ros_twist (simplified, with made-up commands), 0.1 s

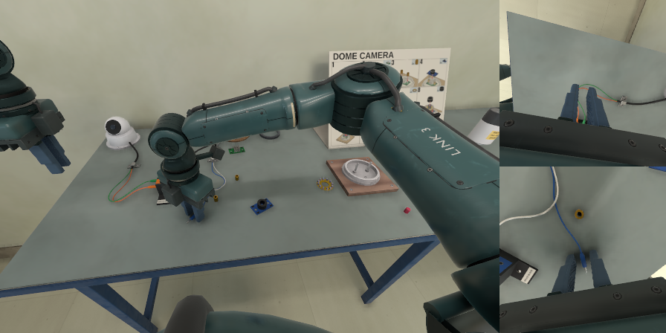R 428 34 12, 0 -1 -100, -73 -69 0, 23. L 530 291 129, -1 1 -100, 99 -11 -1, 14. Base. Head -14 40. Camera 112 -21 400, 74 -19 -64, -24 -97 0

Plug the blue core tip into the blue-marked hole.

right_twist: {linear: {x: 0.000, y: 0.000, z: 0.000}, angular: {x: 0.00, y: 0.00, z: 0.00}}
right_gripper: {position: 0.000}
left_twist: {linear: {x: 0.000, y: 0.000, z: 0.000}, angular: {x: 0.00, y: 0.00, z: 0.00}}
left_gripper: {position: 0.014}
cmd_vel: {linear: {x: 0.000, y: 0.000}, angular: {z: 0.00}}
head: {pan: 0.00, tilt: 0.00}
